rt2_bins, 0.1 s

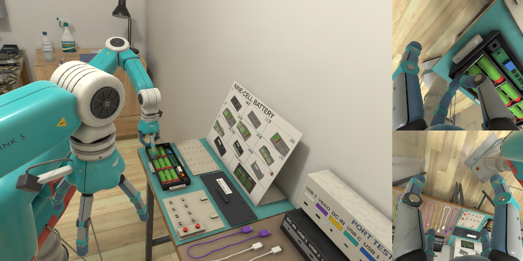R 344 -238 329, 0 0 -100, 0 100 0, 126, tips 0 -73 123, 72 0 123, 0 72 123, -72 0 123. L 304 356 39, 0 0 -100, 89 46 0, 0, tips 0 5 120, 77 0 121, 0 -1 119, -77 0 121. Base. Camera 484 -544 699, 1 85 -53, 99 6 11

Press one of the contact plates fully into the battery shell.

0 128 128 128 128 128 128 0 128 128 128 128 128 128 128 128 128 128 128 128 128 128 129 128 128 128 255 128 128 128 128 128 128 128 128 127 128 128 128 128 128 128
